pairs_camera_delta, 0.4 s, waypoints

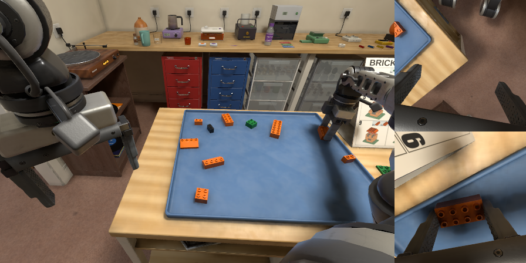R 480 -1 670, -1 78 63, -31 60 -74, 62. L -158 70 275, 0 78 62, -84 34 -43, 110. Base. Camera 1224, 0 -78 -62

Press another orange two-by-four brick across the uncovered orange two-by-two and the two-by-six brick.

R: position x=+1 y=-13 z=-11 rotation rx=+0.0 ry=-0.1 rz=+0.0 grip=-10 | L: position x=+0 y=+0 z=+0 | base forward=+0 left=+0 turn_left=+0.0
